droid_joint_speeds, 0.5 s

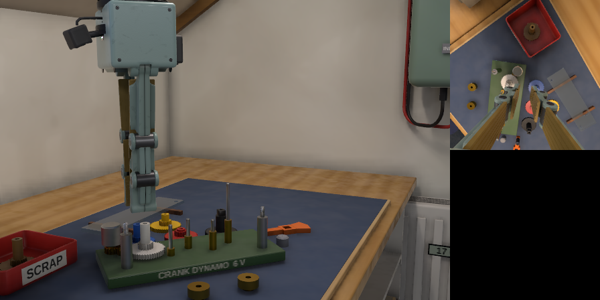R joints 7 56 76 0 49 124, 966 -108 97, -1 0 -100, 75 -66 -1, 27. Torso joints 153. Camera 570 426 259, 44 -88 -16, -89 -45 0

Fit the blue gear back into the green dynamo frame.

[0.04, 0.10, -0.15, 0.00, 0.05, -0.04, 0.85, 0.000]
